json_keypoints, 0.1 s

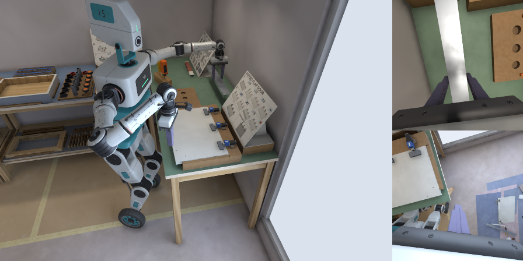R 379 -340 279, 0 0 -100, 0 -100 0, 0. L 481 620 115, 0 0 -100, -92 -40 0, 55. Base. Camera 638 -1118 1028, -14 76 -64, 98 19 1
{"right": {"points": [379.1, -339.4, 399.1, 379.3, -329.8, 279.1, 379.3, -349.8, 279.1]}, "left": {"points": [481.6, 619.3, 234.8, 446.6, 604.8, 114.8, 515.8, 634.7, 114.7]}, "base": [0.0, 0.0, 0.000]}

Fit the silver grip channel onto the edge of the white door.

{"right": {"points": [379.2, -339.5, 398.9, 379.4, -329.8, 278.8, 379.4, -349.8, 278.9]}, "left": {"points": [477.9, 594.2, 257.8, 447.2, 581.4, 137.9, 507.4, 607.4, 137.6]}, "base": [-0.2, 0.0, 0.000]}
